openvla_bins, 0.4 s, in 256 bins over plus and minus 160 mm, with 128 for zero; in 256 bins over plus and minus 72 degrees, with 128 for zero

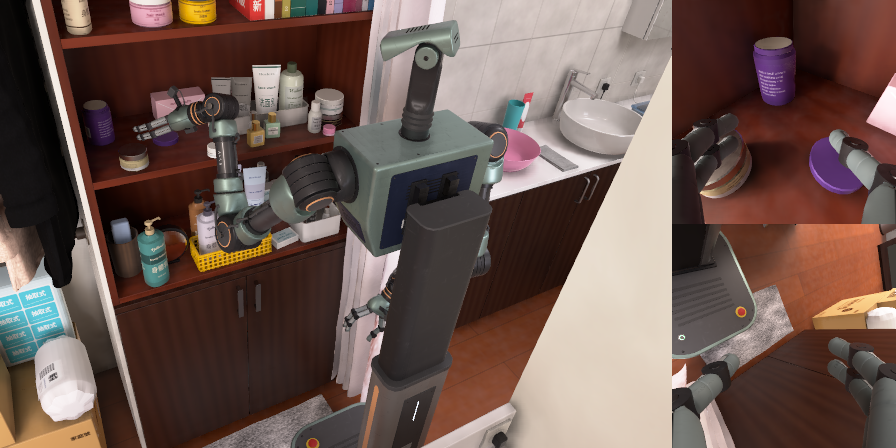R 76 352 1804, -62 76 21, -74 -48 -47, 84, tips 0 -51 145, 12 49 147, -12 50 147. L -497 -265 1488, -89 12 44, 34 -48 81, 86, tips 0 52 146, 12 -50 146, -12 -51 147. Camera 2120, 8 -79 -61

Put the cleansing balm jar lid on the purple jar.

128 128 128 128 128 128 171 128 128 128 128 128 128 128 128 128 137 108 171 121 139 122 175 128 128 128 128 128 128 128 128 128
